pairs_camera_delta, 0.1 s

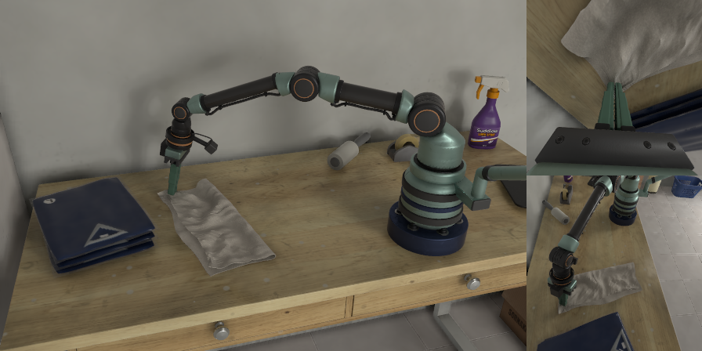R -236 35 1337, -21 82 53, -22 49 -84, 2. Camera 718, -1 -87 -50

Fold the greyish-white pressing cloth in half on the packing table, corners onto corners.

position x=-1 y=+2 z=-4 rotation rx=+0.0 ry=-0.1 rz=+0.2 grip=+2
